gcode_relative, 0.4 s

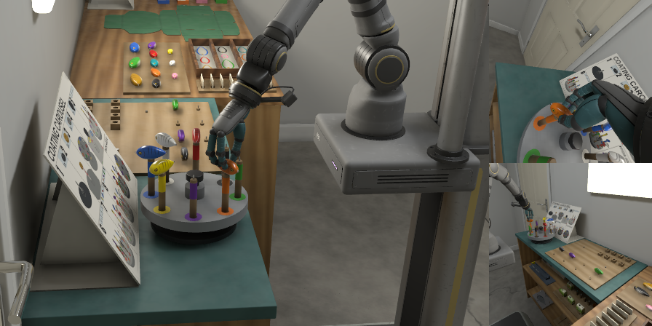R 439 270 174, -1 1 -100, 83 56 0, 12, tips 13 25 104, 20 50 106, 5 50 105. Base. Camera 619 1561 785, -15 -89 -43, -99 14 5

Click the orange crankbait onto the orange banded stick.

G91 G1 X-0.4 Y0.1 Z-0.4 A0.0 B0.0 C-0.5 S0.0
M100 (thumb) 1.1 5.9 -1.6
M100 (index) -0.2 -2.8 -0.8
M100 (middle) 0.1 -1.6 0.6
